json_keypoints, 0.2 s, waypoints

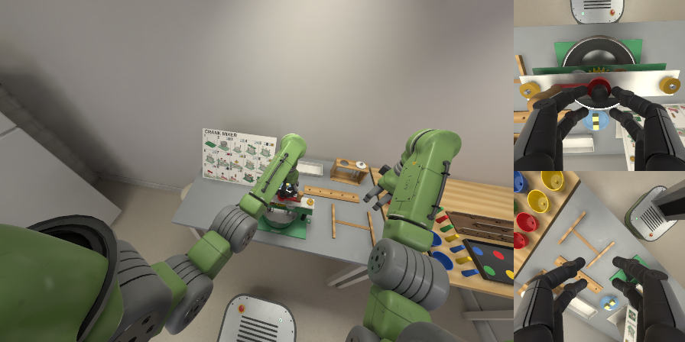R 521 -331 303, 0 1 -100, -70 72 0, 39, tips 18 -28 147, 18 27 147, -18 27 147, -18 -27 147. L 554 -2 211, 0 1 -100, 6 100 1, 34, tips 18 25 147, 18 -25 147, -18 -24 147, -18 24 146. Base. Camera 111 15 831, 64 14 -75, 22 -98 0
{"right": {"points": [520.8, -331.6, 422.7, 541.4, -352.2, 302.6, 500.4, -309.8, 302.8], "thumb": [18.4, -27.7, 146.9], "index": [18.4, 27.4, 146.8], "middle": [-18.4, 27.4, 146.8], "ring": [-18.4, -27.4, 146.8]}, "left": {"points": [553.8, -2.4, 330.8, 555.2, 24.9, 211.0, 552.3, -28.6, 210.7], "thumb": [18.2, 24.7, 147.0], "index": [18.4, -24.9, 146.9], "middle": [-18.4, -24.3, 146.6], "ring": [-18.4, 23.9, 146.1]}, "base": [0.0, 0.0, 0.000]}

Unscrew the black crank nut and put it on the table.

{"right": {"points": [520.7, -331.4, 422.7, 541.5, -352.7, 302.6, 500.0, -309.2, 302.7], "thumb": [18.4, -27.9, 146.9], "index": [18.4, 28.5, 146.8], "middle": [-18.4, 28.5, 146.8], "ring": [-18.4, -28.5, 146.8]}, "left": {"points": [548.7, -7.7, 330.8, 562.5, 16.6, 211.0, 535.0, -30.7, 210.7], "index": [18.4, -24.8, 146.9], "middle": [-18.4, -24.6, 146.6], "ring": [-18.4, 23.5, 146.1]}, "base": [0.0, 0.1, 0.000]}
